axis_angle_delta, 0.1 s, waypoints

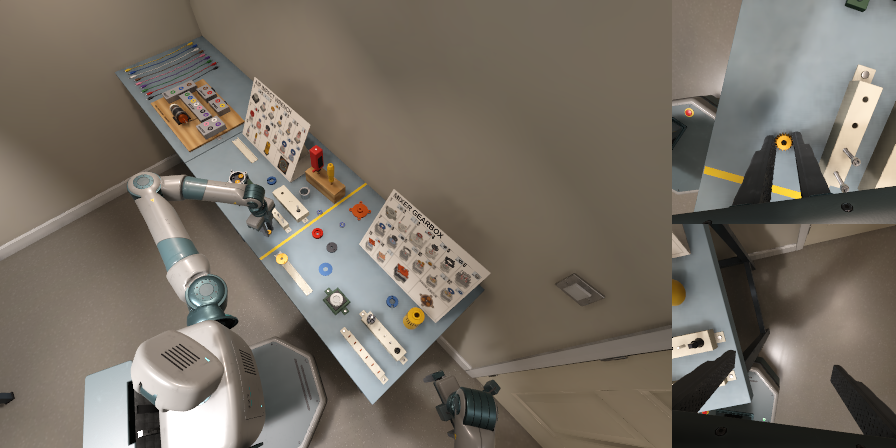R 602 -239 163, 0 0 -100, 0 -100 0, 128. L 273 559 20, -1 0 -100, 70 71 0, 24. Base. Camera 342 -123 1173, 16 46 -87, 94 -34 -1

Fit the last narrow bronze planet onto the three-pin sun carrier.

right position: 0.0 -0.1 0.0; rotation: -0.42 0.91 0.05 0.4
left position: -0.3 1.4 3.9; rotation: 0.69 -0.71 0.14 0.2; gripper: 1.8
base: 0.0 0.0 0.0
